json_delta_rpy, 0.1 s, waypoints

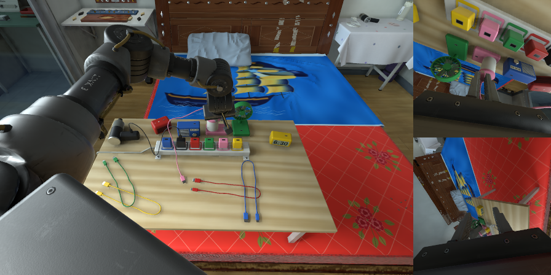R 573 -328 1007, 65 43 -62, -57 -27 -78, 47. L 661 309 907, 47 22 -85, -58 81 -11, 11. Base. Head 31 48. Camera 117 40 1460, 57 35 -74, 52 -86 0

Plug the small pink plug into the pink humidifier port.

{"right": {"position": {"x": -0.6, "y": -0.2, "z": 0.4}, "rotation": {"roll": 0.5, "pitch": -0.3, "yaw": 0.1}}, "left": {"position": {"x": 29.7, "y": -3.9, "z": -59.4}, "rotation": {"roll": 6.8, "pitch": -2.0, "yaw": -4.2}, "grip": 0.00}, "base": {"forward": 0.0, "left": 0.0, "turn_left": -0.1}, "head": {"pan": -0.1, "tilt": 0.0}}
